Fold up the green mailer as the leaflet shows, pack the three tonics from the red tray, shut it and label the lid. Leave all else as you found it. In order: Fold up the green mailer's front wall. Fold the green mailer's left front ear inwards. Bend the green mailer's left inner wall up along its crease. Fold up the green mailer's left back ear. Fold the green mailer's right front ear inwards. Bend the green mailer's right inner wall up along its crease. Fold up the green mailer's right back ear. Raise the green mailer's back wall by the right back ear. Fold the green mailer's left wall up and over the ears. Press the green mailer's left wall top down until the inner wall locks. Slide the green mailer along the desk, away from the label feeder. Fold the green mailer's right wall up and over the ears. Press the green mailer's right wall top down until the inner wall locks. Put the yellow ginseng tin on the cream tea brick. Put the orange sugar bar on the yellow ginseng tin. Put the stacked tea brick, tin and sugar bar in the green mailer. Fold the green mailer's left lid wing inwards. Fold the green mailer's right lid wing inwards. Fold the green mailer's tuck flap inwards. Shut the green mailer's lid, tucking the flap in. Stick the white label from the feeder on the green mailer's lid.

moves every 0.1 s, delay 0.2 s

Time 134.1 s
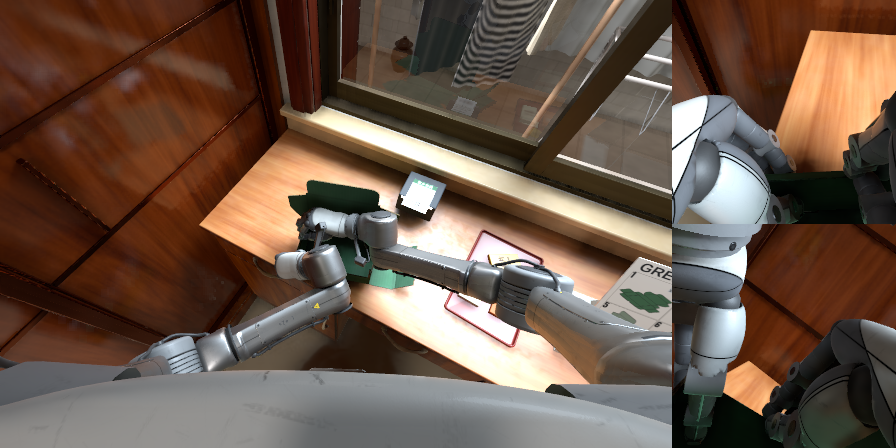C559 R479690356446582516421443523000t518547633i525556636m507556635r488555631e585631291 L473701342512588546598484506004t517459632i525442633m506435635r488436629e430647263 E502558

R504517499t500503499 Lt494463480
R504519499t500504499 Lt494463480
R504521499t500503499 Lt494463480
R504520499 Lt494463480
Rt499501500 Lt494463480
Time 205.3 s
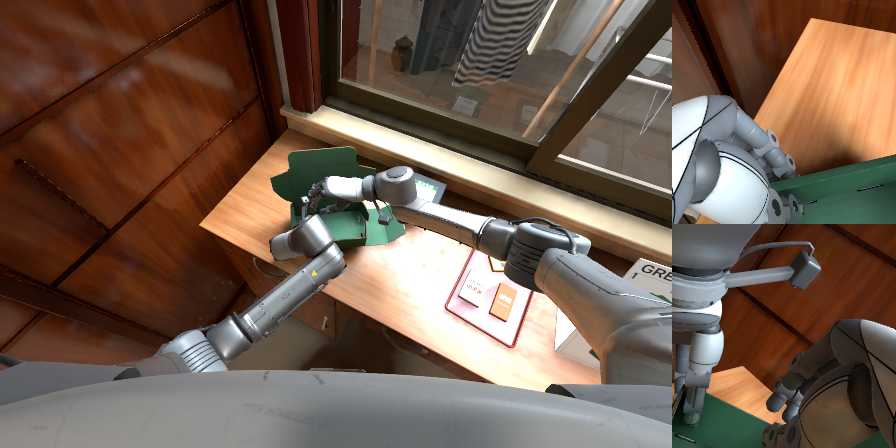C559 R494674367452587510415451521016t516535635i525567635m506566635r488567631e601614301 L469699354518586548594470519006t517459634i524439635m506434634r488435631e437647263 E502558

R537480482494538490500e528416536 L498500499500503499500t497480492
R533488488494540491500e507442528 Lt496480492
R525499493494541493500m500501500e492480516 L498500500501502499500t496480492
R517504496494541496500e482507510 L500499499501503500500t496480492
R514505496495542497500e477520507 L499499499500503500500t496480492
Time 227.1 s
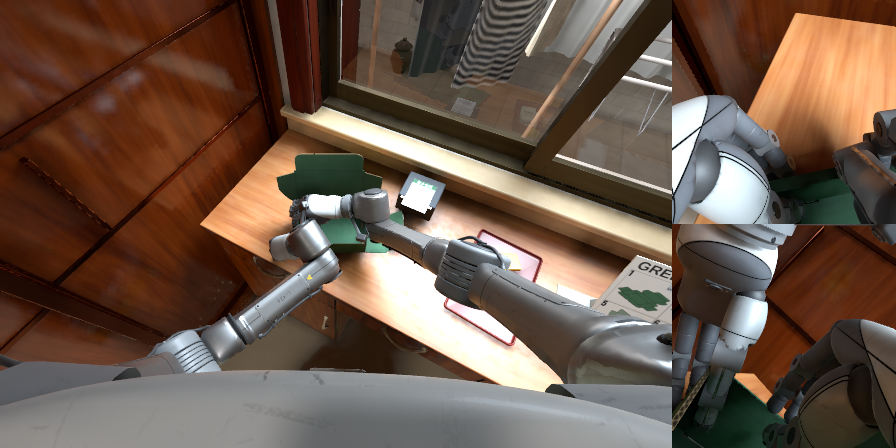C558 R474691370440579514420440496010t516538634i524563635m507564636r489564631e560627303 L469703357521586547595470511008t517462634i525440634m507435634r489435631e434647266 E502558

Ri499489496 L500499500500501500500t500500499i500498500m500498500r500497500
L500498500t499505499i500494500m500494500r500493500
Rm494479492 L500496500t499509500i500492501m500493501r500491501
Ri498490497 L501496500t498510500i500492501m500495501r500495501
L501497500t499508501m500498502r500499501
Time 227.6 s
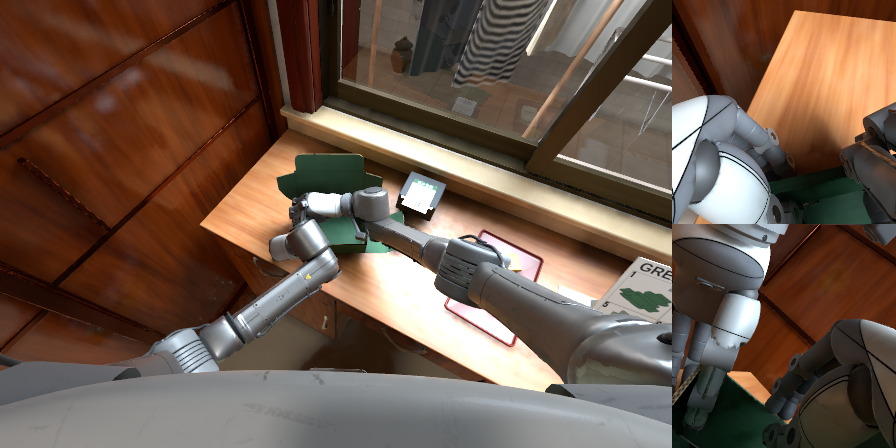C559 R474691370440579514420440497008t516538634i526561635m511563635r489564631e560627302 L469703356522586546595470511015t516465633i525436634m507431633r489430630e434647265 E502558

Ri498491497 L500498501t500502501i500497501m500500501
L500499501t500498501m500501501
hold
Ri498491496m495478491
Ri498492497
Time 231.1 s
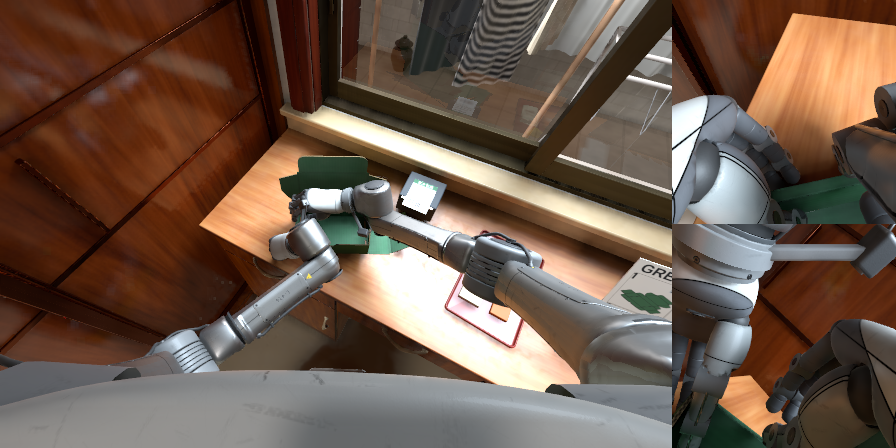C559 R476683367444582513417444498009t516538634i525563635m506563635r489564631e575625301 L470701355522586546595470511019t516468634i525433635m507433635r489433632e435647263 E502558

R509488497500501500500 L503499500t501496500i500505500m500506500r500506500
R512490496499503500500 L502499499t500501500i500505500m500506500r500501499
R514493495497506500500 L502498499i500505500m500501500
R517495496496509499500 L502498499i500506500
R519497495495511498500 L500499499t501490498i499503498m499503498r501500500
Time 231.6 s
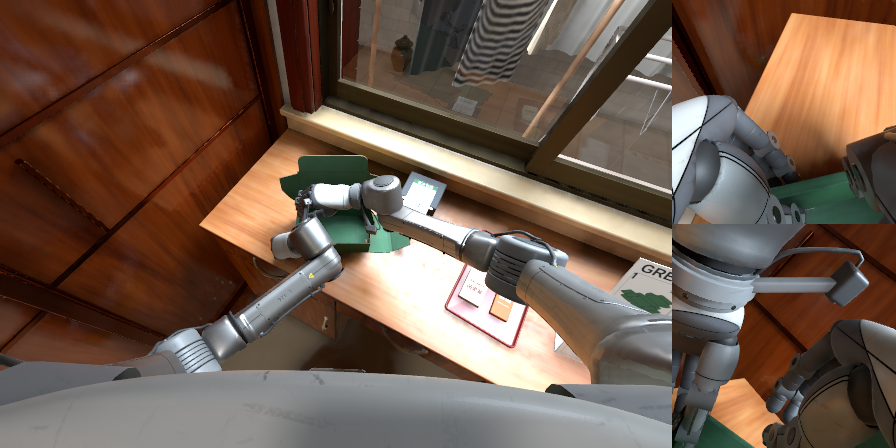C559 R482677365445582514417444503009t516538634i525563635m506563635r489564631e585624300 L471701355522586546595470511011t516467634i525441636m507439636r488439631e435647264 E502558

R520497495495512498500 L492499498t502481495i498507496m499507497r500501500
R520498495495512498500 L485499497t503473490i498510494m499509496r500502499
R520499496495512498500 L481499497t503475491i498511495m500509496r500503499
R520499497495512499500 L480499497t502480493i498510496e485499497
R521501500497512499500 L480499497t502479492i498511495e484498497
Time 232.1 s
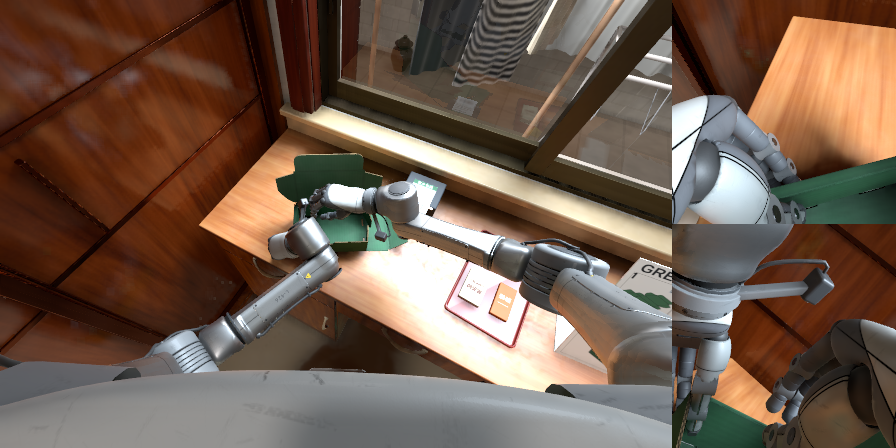C559 R493677364452586518418449525009t516538634i525563635m506563635r489564631e598622295 L466700354522586546595470511005t516463634i525443635m506439636r489439631e432647262 E502558

R522503501499513499500 L481499496t502476491i498512495m499510496e487499495
R523504502500514499500 L481500496t502476491r500502499e494501490
R523504503500513499500 L481500496t502476491e499503487
R523504504499513499500 L481499496t502476491
R522504503499513499500 L482500497t502476491
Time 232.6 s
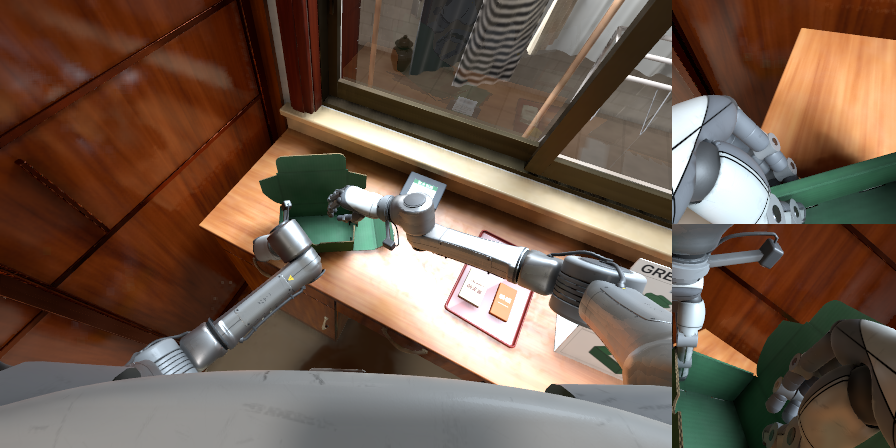C559 R504678365458587524425451544009t516538634i525563635m506563635r489564631e607622288 L457701353522586545595470511005t516463634i524443635m507440636r489439630e427648257 E502558

R522505503500514499500 L488501498t502476491
R520504503500512499500 L495502499t501476491
R513502501500507499500 L499502499t501476491
L500502499t501476491
Lt501476491i498511495
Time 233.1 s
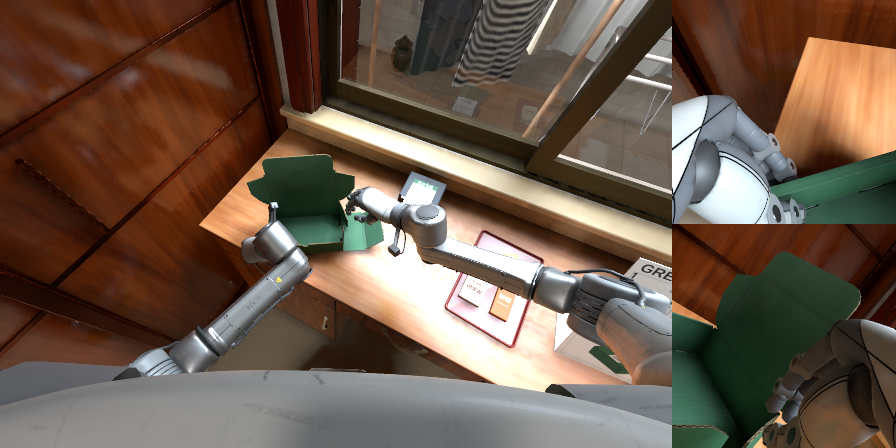C559 R515680368465588532436453560009t516538634i525563635m506563635r489564631e611623283 L451701353522586546595470511005t516463634i524443635m506440636r489440630e425647255 E502558

Lt501476491
Lt501476491
L500502499t501476490r500501500
R499500499500501500500 Lt500483494i499508497m500507497
R500500499 Lt500495499i500502499m500502499r500501500
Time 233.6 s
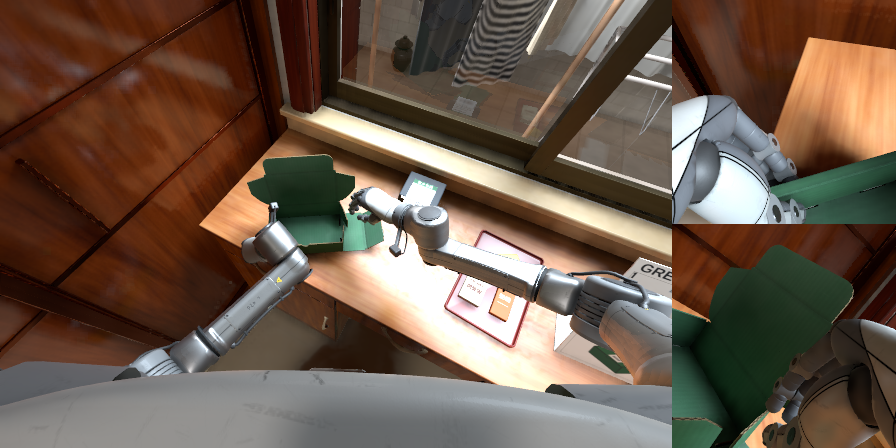C559 R516681368466588532436453561009t516538634i525563635m506563635r489564631e611623283 L451701353522586546595470511005t516463634i524444634m506440636r489440630e425648255 E502558

R500500499500501500500 Lt500501500i500499500m500499500r500499500
R501500499 L500501499
R501500498500501500500 Li500499500m500499500r500498500
L500500499t500500499i500498500m500499500r500498500
R501499498500501500500 Lt500502500i500496500m500496500r500496500
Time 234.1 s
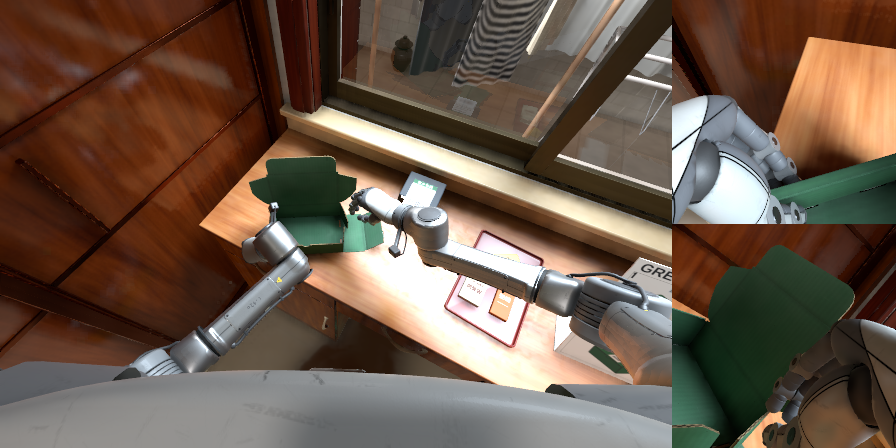C559 R516681368466588533437453562009t516538634i525563635m506563635r489564631e611624282 L452701353522586546595470511009t516466634i524442635m507439636r489439630e425648255 E502558

R501500498500502500500 Lt499506500i500489501m500490500r500492500
R501500498 L500495499t499508500i500488501m500489500r500491501
L500479499m500493500
R501499499501501500500 L501462499t500502500e498498505
R501500498 L501455499t500498500e498498508
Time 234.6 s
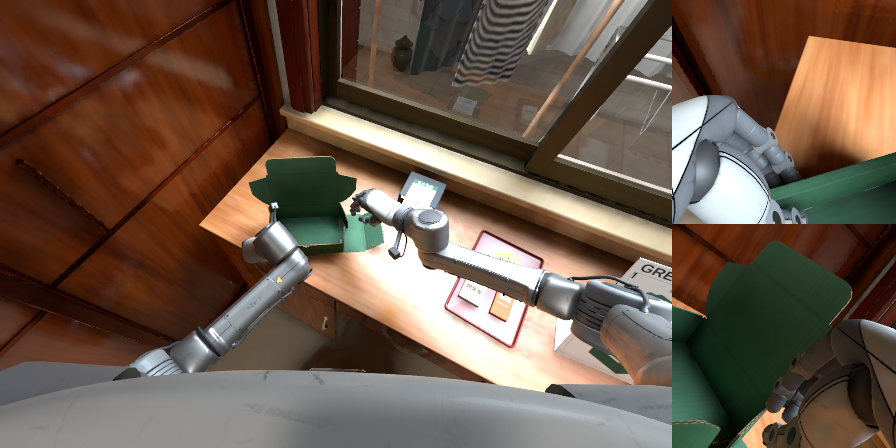C559 R517681368467588533438453563009t516538634i525563635m506563635r489564631e611624281 L452700352522586546595470511026t515472634i524431635m507429636r489430631e425648255 E502558

R501501497500501500500 L502457500500503502500t500499500i500497500m500498500r500497500e497497511
R501500498500501500500 L502468504498516509500i501496500m500497500r500496500e485494516
R501500499500501500500 L502479507497530516500t500501500e470488521
R500500499500501500500 L502485508496538520500e461484524
R500500498500501499500 L502486508496541520500e460480524
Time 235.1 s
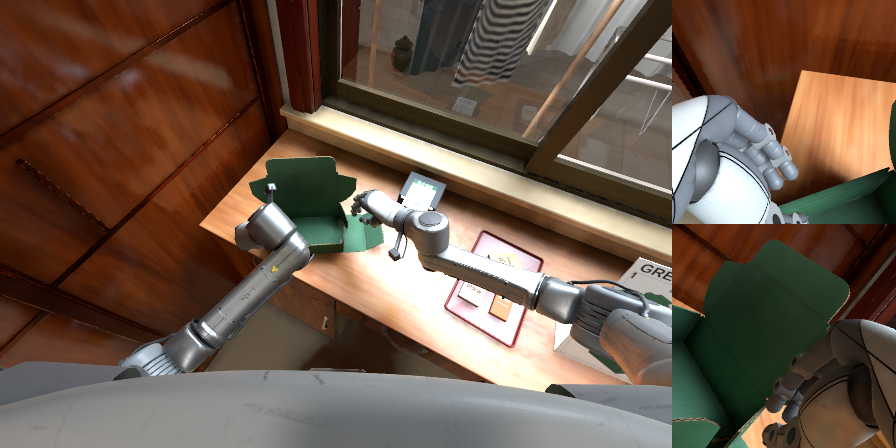C559 R518682367467588534440453564009t516538634i525563635m506563635r489564631e611625279 L452680354521590539598482490031t515473634i525426635m507425636r489425631e418645261 E502558

L502487507496541520500e461478524
R500499499500501500500 L503488507496541520500e462475525
R500499499 L504488507496540520500e464472527
L505488507496541520500e466469526
L506492506497542517500e466466523
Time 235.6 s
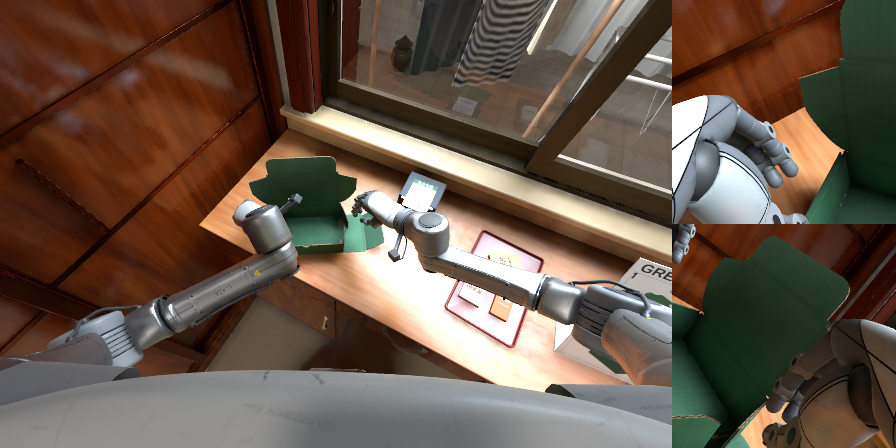C559 R518682367468588534440453565009t516538634i525563635m506563635r489564631e612625279 L454675357508597522573509432032t515473634i525425635m507425636r489424631e398633274 E502558

L507497505497543513500e466465520
L509504505496544508500e467464517
L512510505495545503500e470462517
L513513505495545501500e475460520
L514513505495546500500
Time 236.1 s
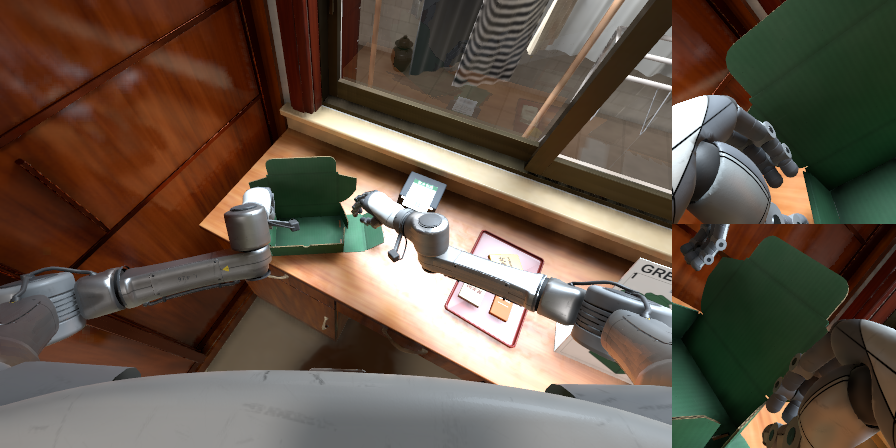C559 R518682367468588534440453565009t516538634i525563635m506563635r489564631e612625279 L457674360496599515502515401032t515473634i525425635m507425636r489424631e382615284 E502558

L514513505494546500500
L515512505494546500500
L515513506494544500500
L512517506495539500500
L506530505497523500500
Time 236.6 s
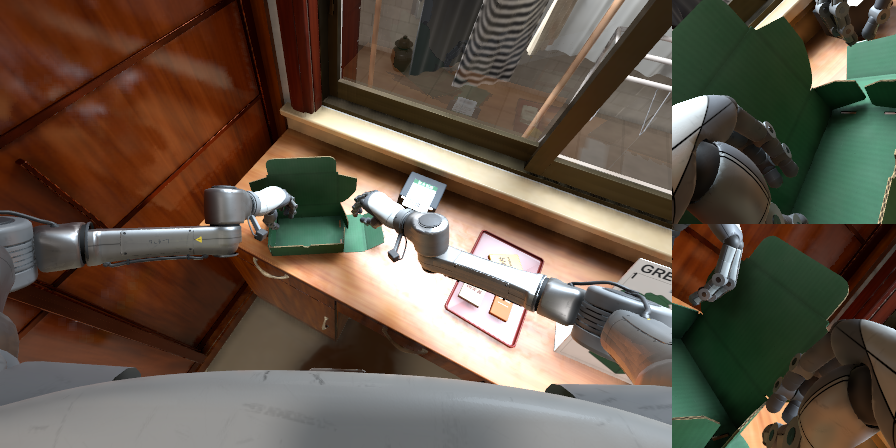C559 R518682367468588535440453565009t516538634i525563635m506563635r489564631e612625279 L465682362501600505428504431032t515473634i525425635m507425636r489424631e380593303 E502558

L502543502
L501544498
L500534498500500499500
L500525498
L501517499
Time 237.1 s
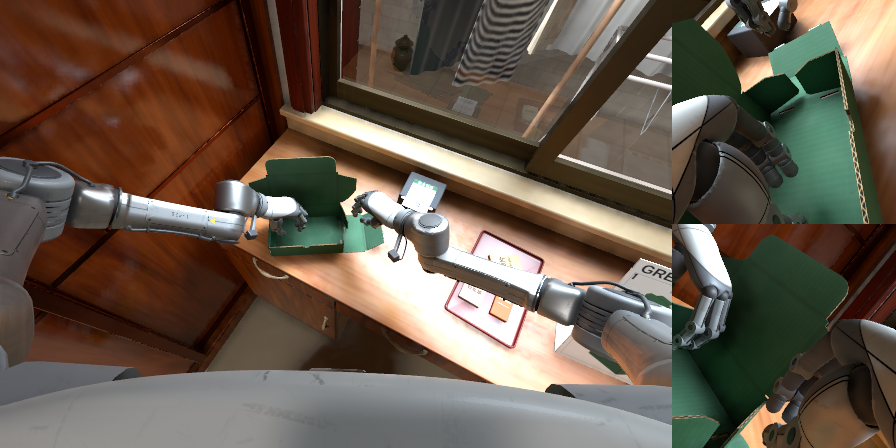C559 R518682367468588535440453565009t516538634i525563635m506563635r489564631e612625278 L467702364502600501411502454032t515473634i525425635m507425636r489424631e391595312 E502558

L502508499501501500500
L501507498501503500500
L501507497500504500500t500500501
L502507497500504499500
L502507496500503499500
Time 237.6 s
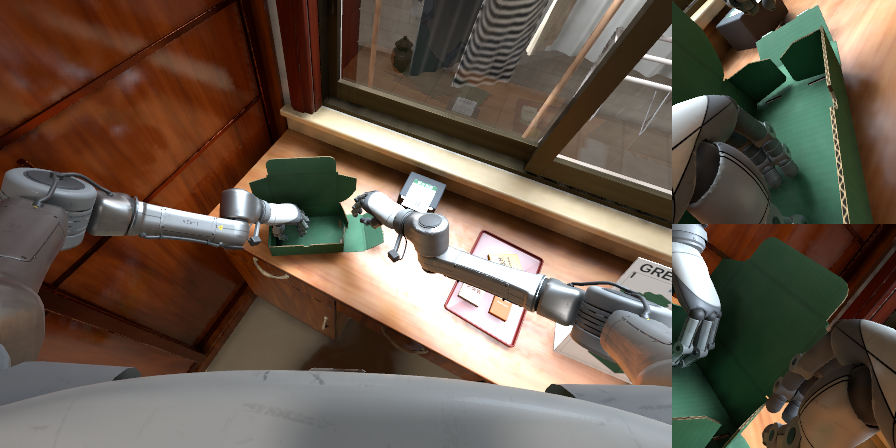C559 R518682367468588535440453565009t516538634i525563635m506563635r489564631e611625279 L467705365501600501410502456033t515474634i525425635m507425636r489424631e394596314 E502558

L502507496500503499500t500498501
L502507495500504499500
L502508495500503498500
L501510495500502498500
L501511495t501496500
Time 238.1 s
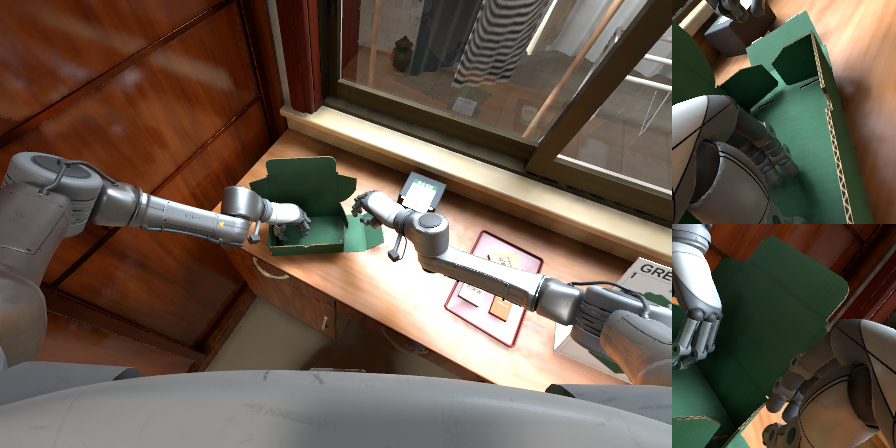C559 R518682367468588535440453565009t516538634i525563635m506563635r489564631e611625279 L468705364501600501407501462034t514476635i525425635m507425636r489424631e396593317 E502558

hold
Lt501495499
Lt501495499
Lt501494499
R499501503500499500500
R497508516500495500500 Lt501493500i499500500
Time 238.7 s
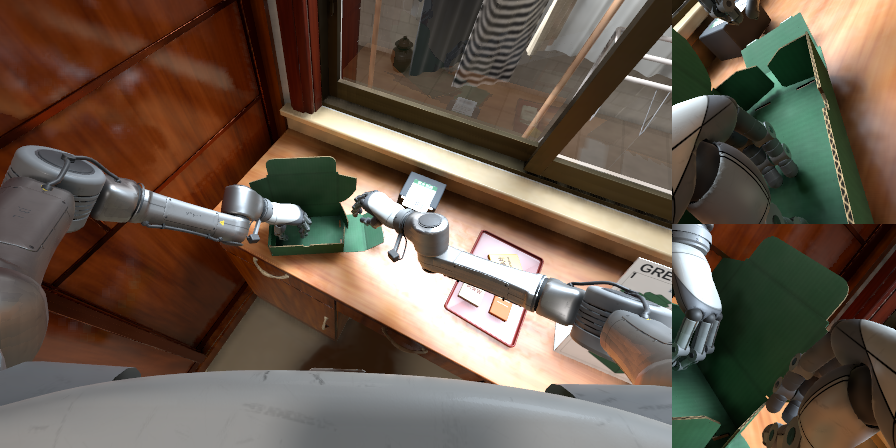C559 R518682367468588535440453565009t516538634i525563635m506563635r489564631e611625279 L468705364500600501407500464034t514476634i525425635m507425636r489424631e397592318 E502558

R495515529500492500500 L501511496
R494520530500492500500 Lt501493500
R496522522500494500500 Lt501492500
R498525512 Lt501492499
R497525503 Lt501491499
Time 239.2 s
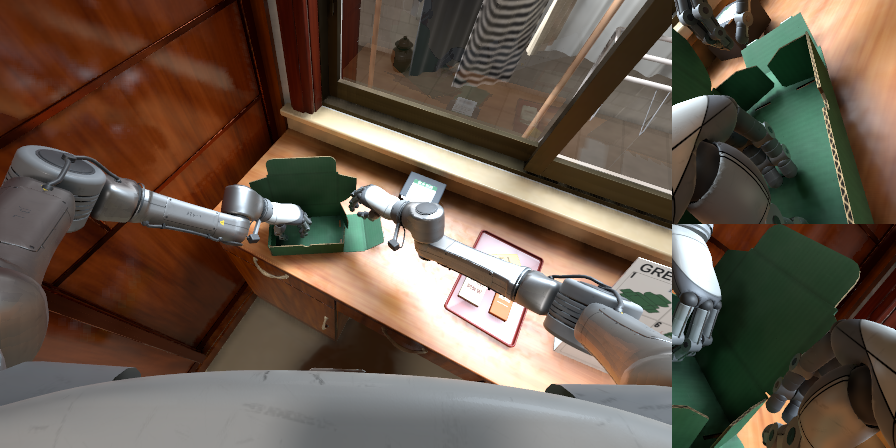C559 R516689378465588531434453559009t516538634i525563635m506563635r489564631e599630284 L468705364500600501407500464034t514476634i524425635m507425636r489424631e397592318 E502558

R488516493
R480505488500504499500 Li501500500
R475500490500513499500 Lt502491499
R474500495501522500500
R476500499501527500500e460523474 Lt502490499m500500499
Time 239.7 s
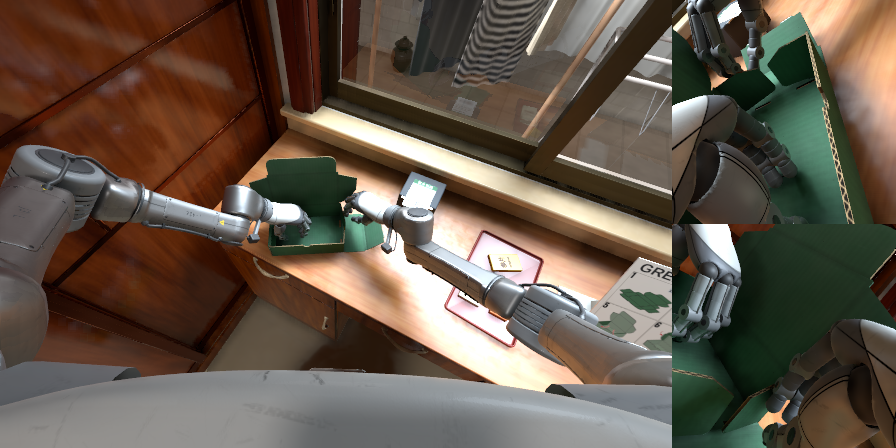C559 R510697377466588532435453560009t516538634i525563635m506563635r489564631e589636280 L468705364500600501407500464034t514475634i525425635m507425636r489424631e397592318 E502558

R478499502500528500500e450521474
R481499506500529500500e440517477
R485500508500526499500e443510485
R491500505500517499500m500503501e465504495 Lt502490499m500500501
L502511496
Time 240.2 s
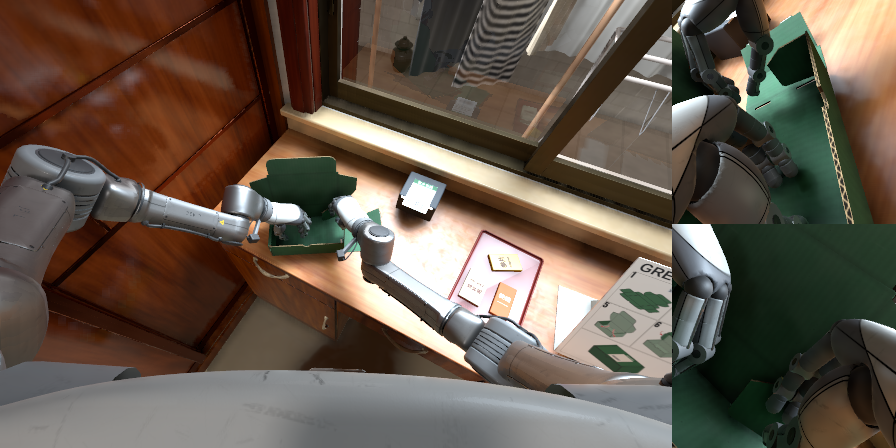C559 R500697378483588544470453583008t516538634i525563635m506561635r489563631e565645268 L468705364500600501407500464033t514474634i525425635m507425635r489424631e398592319 E502558

Rm501503501 Li499501500
R504498501500498500500m501503501 Lt501493499
R508490497500488500500 Lt501493499
R512481493501479500500m500503501 Lt501494499
R515471489501477500500
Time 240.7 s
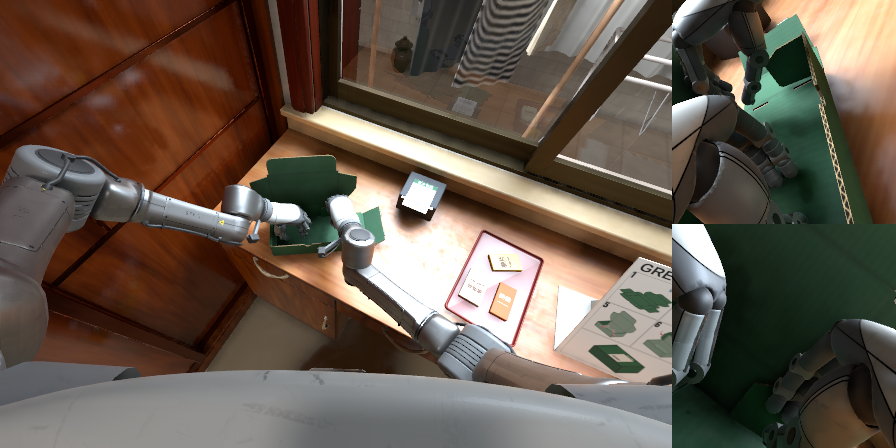C559 R499696379487588545476453585009t516538634i525563635m507563635r489564631e567645268 L468705364500600501407501464030t515472634i525425635m507425636r489424631e398592319 E502558

R515467487497483501500t500498500i500503500m500502500r500503500e571470532
R514474490487501503500t499494500i500507500m500505499r500506500e550470534
R513485494477518504500t499491500i500510500m500508499r500509500e523478529 Lt501494500
R512491495472526504500t499492500r500508500e504487524 Lm500499500
R512491495471528503500i500505500e494491520 Li501499500
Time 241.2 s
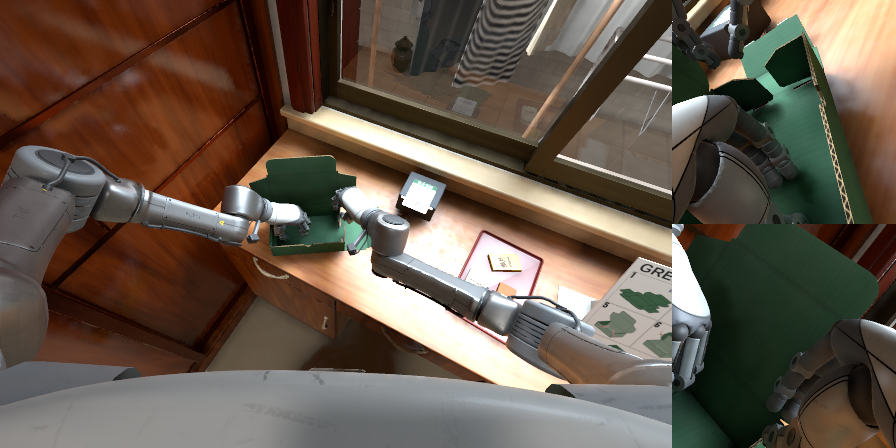C559 R505683373477591533462460583017t516534634i525567635m507568635r489568631e592635281 L468705364500600501407501464031t515473634i524426635m507426635r489424631e397592318 E502558

R513490495471529503500e487494518
R514490496471529503500t500499500 Lt501495500
R515491496471528503500
R515492497472528503500
R516494496474529503500
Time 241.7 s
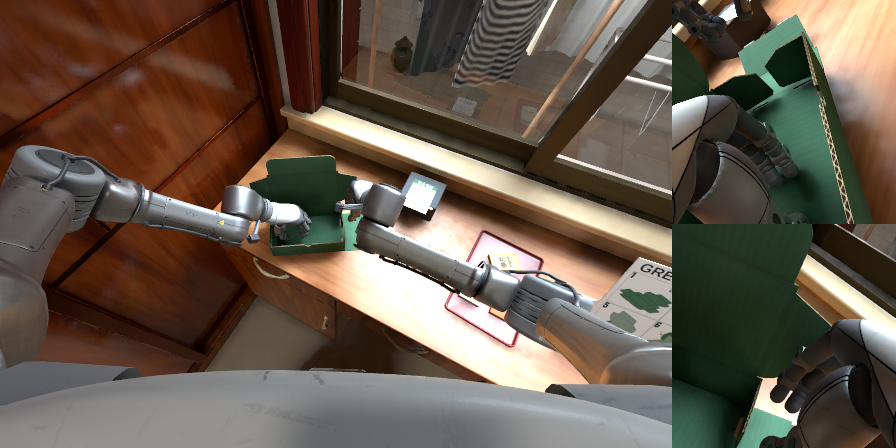C559 R512679370477597495511508599029t515528634i525574635m507573635r489574631e587632289 L468705364500600501407501464031t515473634i525425635m507425635r489424631e397592318 E502558

R519497495477530504500 Lt501495499
R525502495484533506500e493506495
R530508494490535508500e499511483
R534511492493536508500e500514476 Lt501496500
R533512492494536508500e497514475 Li499500500
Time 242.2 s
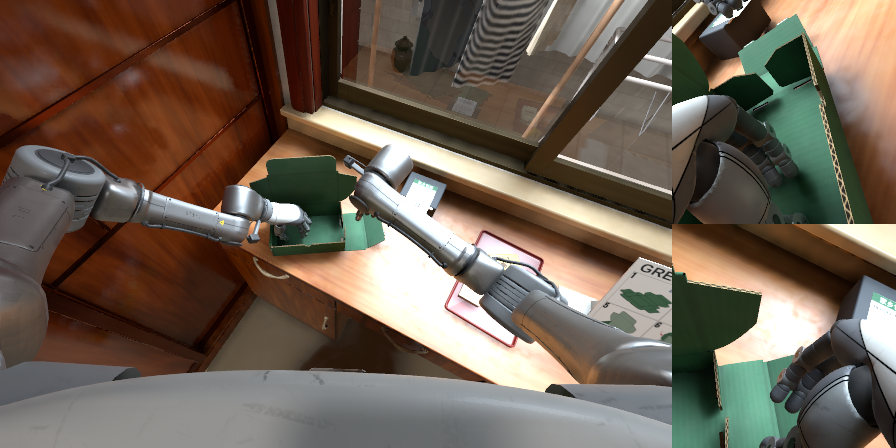C559 R522677366458588477556545569029t515528634i525574635m507573635r489574631e582635287 L468705364500600501407501464031t515473634i525426635m507425635r489424631e397592318 E502558

R531512492494536507500e495513476 Li499499500
R528511493495533507500
R517507496497520504500
R506503498499507501500
Lt501496501i500500501
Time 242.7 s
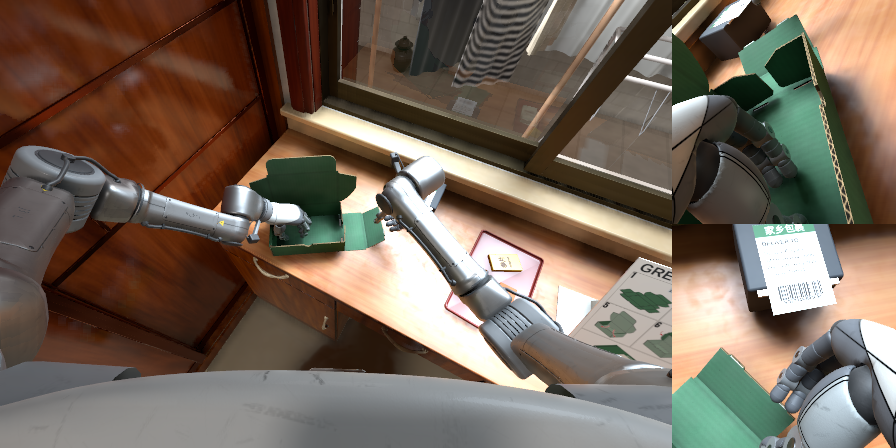C559 R537683364438578502577560521029t515528634i525574635m507573635r489574631e580641275 L468705364500600501407501464032t515473634i524425635m507425635r489424631e397592318 E502558

hold
hold
Li501499500
R501500501
hold
hold
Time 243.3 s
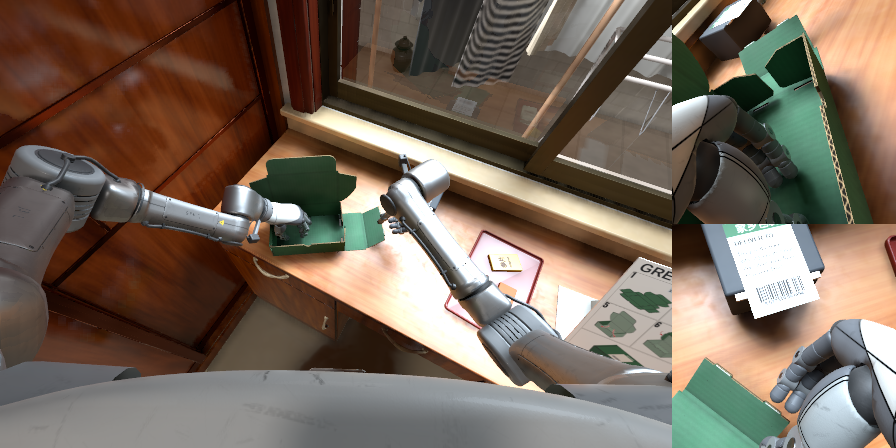C559 R537683364438579503578560520029t515528634i525574635m507573635r489574631e580641275 L468705364500600501407501464032t515473635i525425636m507425635r489424631e397592318 E502558

R500502501 Lt501497500
R503513502500500499500 Li500501500
R505525503500499498500
R507531504500499497500
R506530504501499497500 Lt501497499
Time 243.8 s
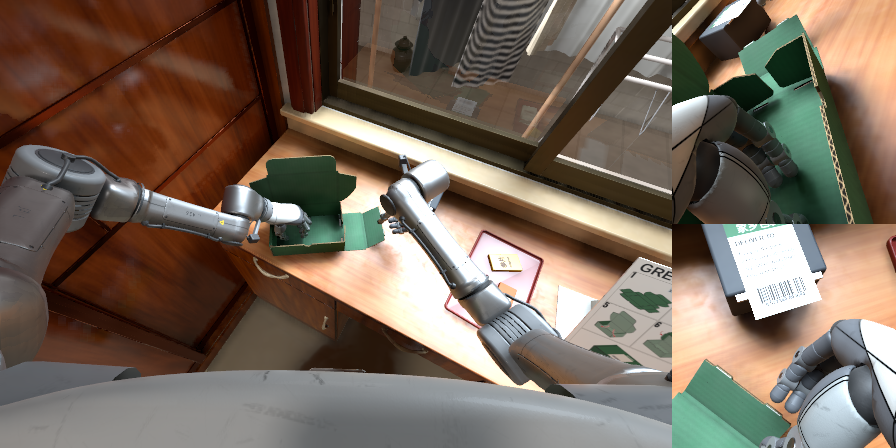C559 R538687365439579502578559520029t515528634i525574635m507573635r489574631e580641275 L468705364500600501407500464032t515473635i525425636m507425635r489424631e397592318 E502558

R500523502
R492515499
R488510498500500500500
R487508499t500501500i500499500m500499500r500499500e494500504 Li500499500
R489503499501500497500t501504500i500496500m500496500r500496500e497498506
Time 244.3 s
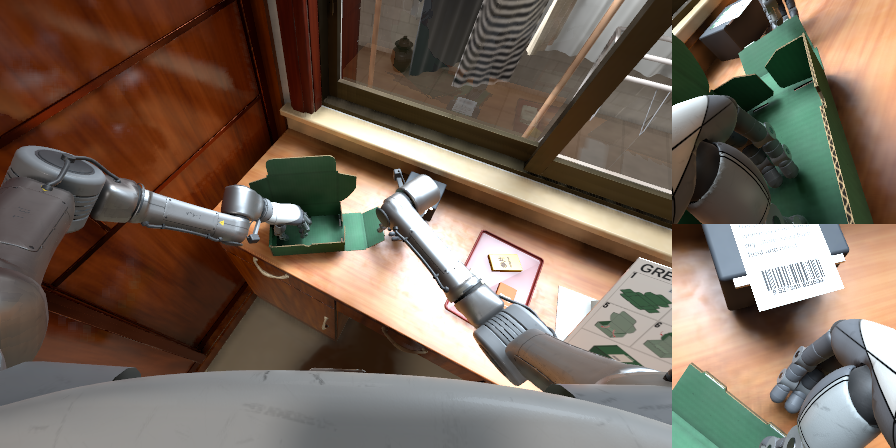C559 R537699365442581502579557522029t515528634i525574635m507573635r489574631e577641275 L468705364501600501407501464033t515474634i525426636m507425635r489424631e397593318 E502558

R492498499501501493500e498497507 Li499499500
R492495499501502492500t501504500i500496500m500496500r500496500e498497508
R492496499501501492500t501503500i500496500m500496500r500496500e498497509 Lt501496501
R492496499501501492500t500503500i500496500m500496500r500496500e498496510
R493496499501501492500t500503500i500495500m500496500r500496500e497495510 Li500499500
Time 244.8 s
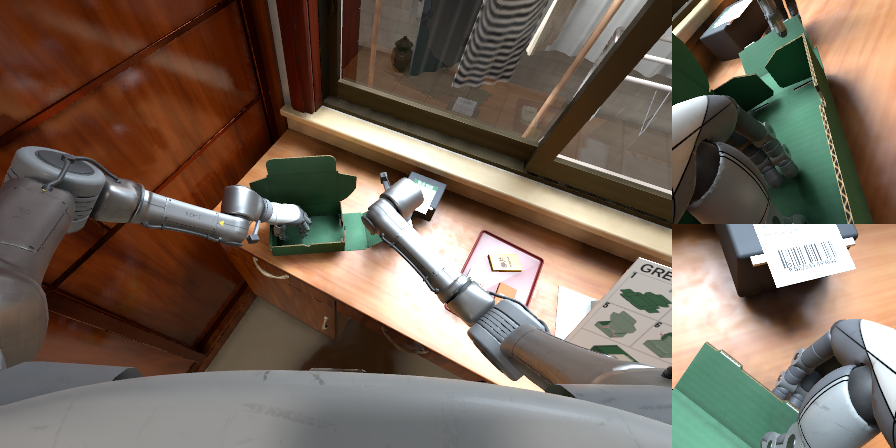C559 R532699365450587504585548521020t516533634i525569635m507568635r489569631e576640278 L468705364501600501407501464032t515474634i525425635m507425635r489424631e397592318 E502558

R492496499501501492500t500503500i500495500m500496500r500496500e496495510
R492495499502501492500t500503500i500501500m500496500r500496500e495495511 Li501500500
R492495499502501492500t501503500m500496500r500496500
R492496499501501492500t501503500m500495500r500496500 Li500501500
R492496500501501492500t501503500m499500500r500496500
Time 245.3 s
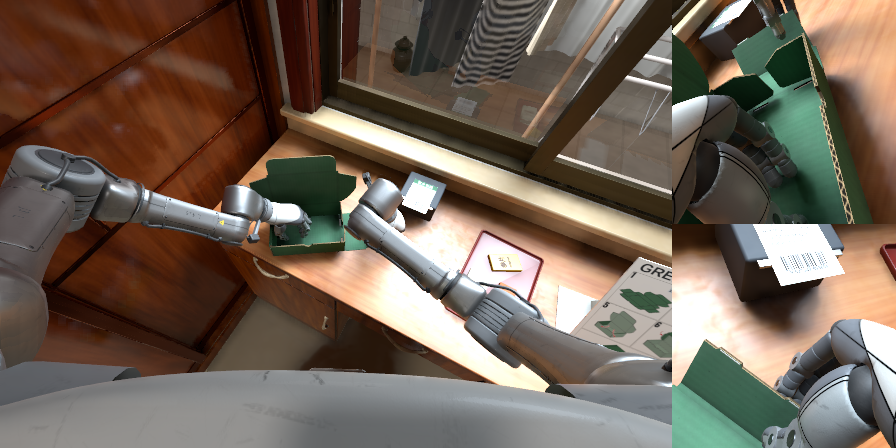C559 R529697365463592507591535521012t516537634i525566636m507563635r489564631e574638283 L468705364500600501407501464032t515473634i525424635m507425635r489424631e397592318 E502558

R492496499501501492500t500503501r500496500
R492495499501501493500t500503501m500502500r500496500
R493493499501501494500t501504500r500501500
R492486499501501495500t501506500r500501500
R491479499501501494500t501511496i499494498m500496498r500498499
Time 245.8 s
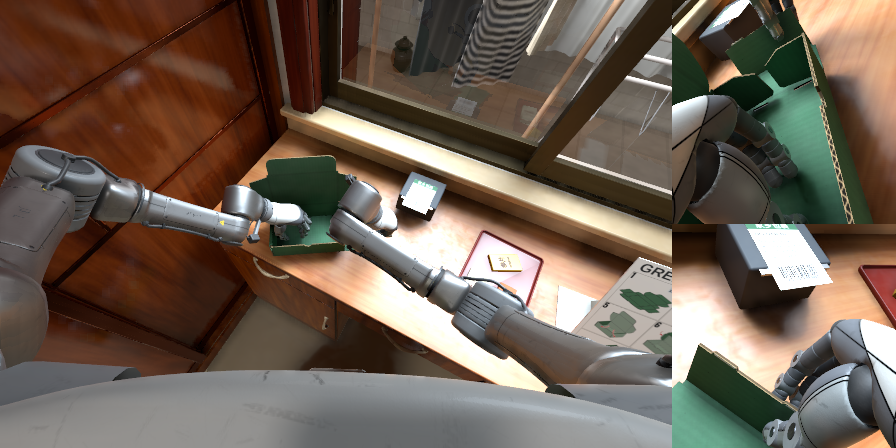C559 R526695364476597510596522520008t517541635i525568635m506563635r489559632e567638285 L468705364500600501407500464032t515473634i525425635m507425635r489424631e397592318 E502558

R488476499500501494500t503524489i498485495m499491496r500496498 Lt500497500
R485476499500501494500t505535479i497478491m499487494r500494497e486494512
R482478499501501494500t505537476i498479490m499486493r500493497e484493513
R481482498501501494500t503529484i499485493m500490495r500495498
R487489499t501510496i500495498m500497499r500498500
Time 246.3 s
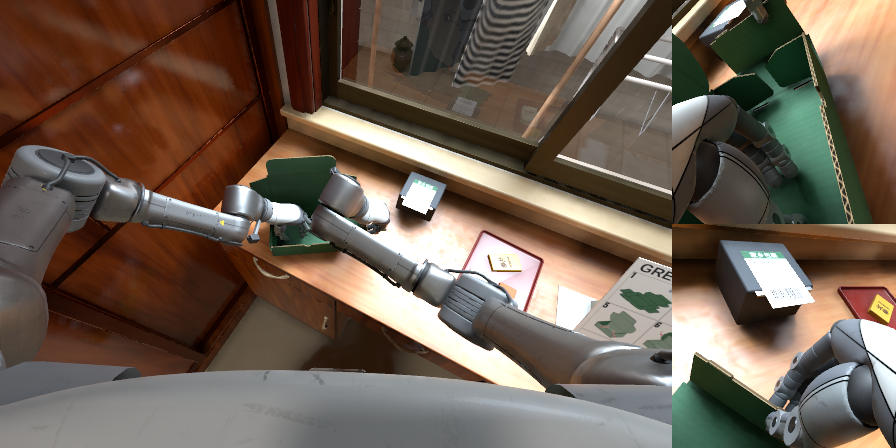C559 R520684364486598512598511518000t518549633i523562634m506562635r488560631e561635290 L468705364500600501407500464032t515473634i525425635m507425635r489424631e397592318 E502558

R495496500t500499500i499501500m500501500r500501500
Rt500499500i499501500r500501500 Lt500498500
Rt500499500i499501500m500501500r500501500
Ri499501500m500501500r500501500
Rt500498500i499503500m500503500r500503500
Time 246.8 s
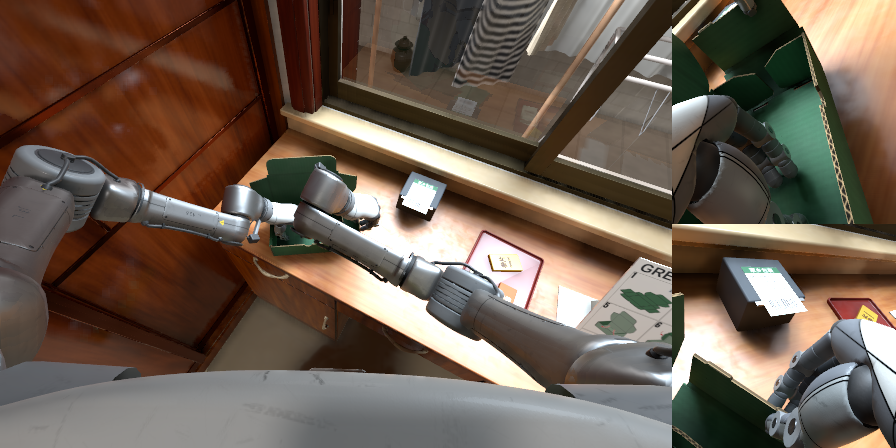C559 R516681363491599513598507518002t518546633i524564634m507563635r488561631e557634291 L468705364500600501407501464032t515473634i525425635m507425635r489424631e397592318 E502558

Rt498490500i500509501m500507500r500508500
Rt498487501
Ri501506501
Lt500498500i500499500
Ri501500500
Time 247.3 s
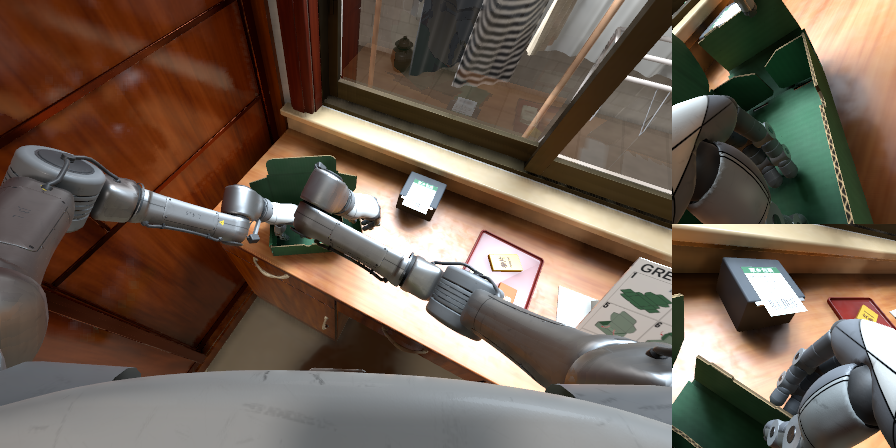C559 R516680363490599513598507518020t516536634i524573635m507571635r488569631e557634291 L468705364501600501407501464032t515473634i525426635m507425635r489424631e397592318 E502558

R502498500t500499500i501499500
R508489501499499505500t500499500i500498500
R516482501498498511500t500501500i500499500m500498500r500499500 Li501499500
R525488502497497520500i500496500m500497500e535505490
R531501503495497527500t500503500i500499500m500499500e550503488 Lt500499501
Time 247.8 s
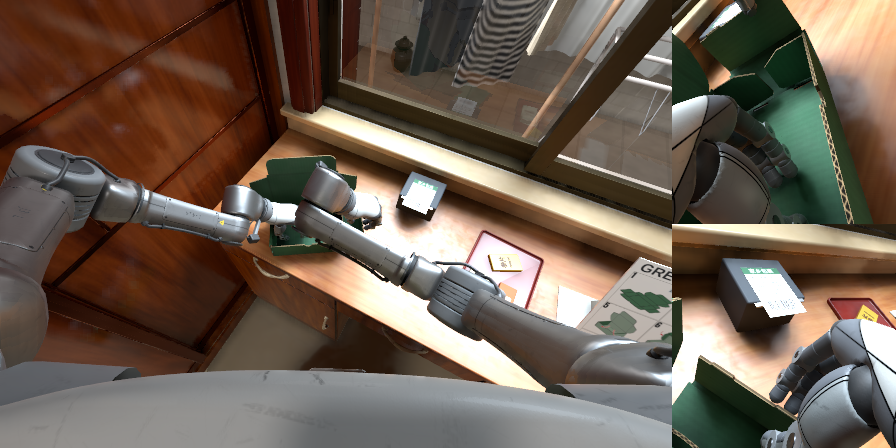C559 R518677364486598512598512519023t516532634i525572635m507571635r488570631e562635290 L469705364501600501407501464032t515473634i525425635m507425635r489424631e398592318 E502558

R535509504494496532500t501512497i499494499m500497499e554502483
R535512504494495534500t500499500i500498500m500499500e548503478 Li499500500
R535514504495495535500e540503476 Li499501500
R532516504495496533500
R520525502497497521500
